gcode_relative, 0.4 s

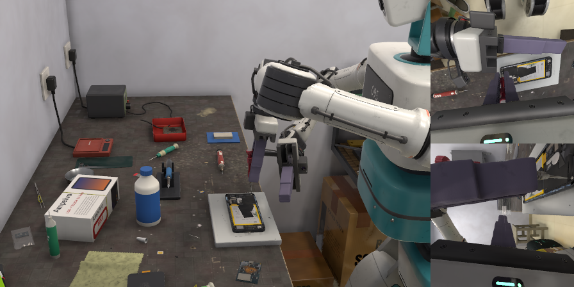R 311 -11 86, 15 99 -5, -16 -3 -99, 0. L 377 -125 77, 13 1 -99, -5 100 1, 11. Base. Camera 432 973 646, 3 -91 -41, -100 -4 1

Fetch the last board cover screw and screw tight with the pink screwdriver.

T1 G91 G1 X0.0 Y0.0 Z0.0 A0.0 B0.0 C0.0 S0.5
T2 G91 G1 X1.7 Y-1.8 Z-0.2 A0.0 B-0.3 C50.0 S0.0
